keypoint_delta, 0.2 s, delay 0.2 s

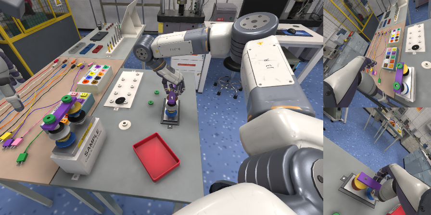R 48 414 520, -1 100 -1, 99 0 -11, 24, tips 15 27 124, 24 66 125, 6 66 125, -10 40 66, -21 39 60. L -327 210 267, 0 100 0, 58 0 -81, 96, tips 15 12 123, 21 -106 124, 4 -106 125, -13 -107 122, -28 -104 102. Base. Head -36 45. Camera 539, 0 70 71, 100 0 0

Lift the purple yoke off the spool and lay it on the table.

R495462497517501500483501506t501516496i499490497m499491497r500500496l501501496 L500500500 B500500500
